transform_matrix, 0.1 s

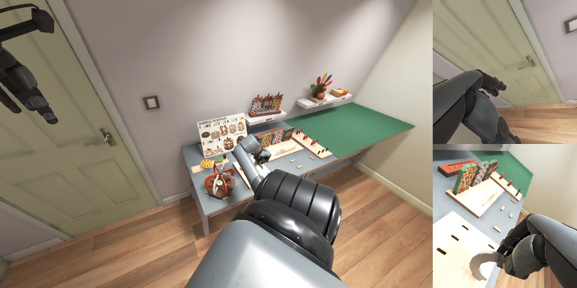R 233 -680 184, -1 -1 -100, -50 -86 1, 0, tips 16 39 123, 24 56 124, 6 55 124, -13 41 59. L 588 -80 661, 0 0 -100, -100 0 0, 96, tips 17 13 122, 29 -106 123, 6 -107 125, -18 -107 121. Camera 100 -69 814, 44 -61 -65, -81 -59 0
right matrix: 0.863 -0.505 -0.009 0.233 -0.505 -0.863 -0.007 -0.680 -0.004 0.011 -1.000 0.184; gripper: 0.000; thumb: 0.016 0.039 0.123; index: 0.024 0.056 0.124; middle: 0.006 0.055 0.124; ring: -0.013 0.041 0.059
left matrix: 0.000 -1.000 0.000 0.588 -1.000 0.000 0.001 -0.080 -0.001 0.000 -1.000 0.661; gripper: 0.096; thumb: 0.017 0.013 0.122; index: 0.029 -0.106 0.123; middle: 0.006 -0.107 0.125; ring: -0.018 -0.107 0.121

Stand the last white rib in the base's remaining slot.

right matrix: 0.903 -0.429 -0.007 0.257 -0.429 -0.903 -0.008 -0.660 -0.003 0.010 -1.000 0.227; thumb: 0.022 0.076 0.102; index: 0.023 0.036 0.116; middle: 0.006 0.036 0.114; ring: -0.013 0.042 0.057
left matrix: 0.000 -1.000 0.000 0.588 -1.000 0.000 0.000 -0.079 0.000 0.000 -1.000 0.661
